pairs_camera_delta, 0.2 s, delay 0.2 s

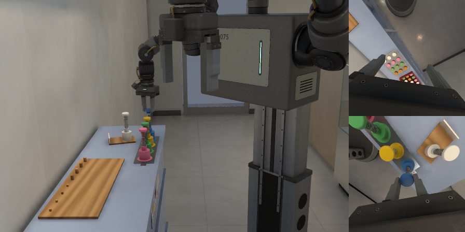R -130 -34 1875, 3 96 27, -89 -10 44, 34. L 27 -68 703, 3 96 28, 66 19 -73, 110. Base. Camera 657, -3 -96 -28

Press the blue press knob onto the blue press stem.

R: position x=+1 y=+5 z=+9 rotation rx=+0.3 ry=-0.1 rz=+0.0 grip=-9 | L: position x=-1 y=+0 z=+0 | base forward=+0 left=+0 turn_left=+0.0
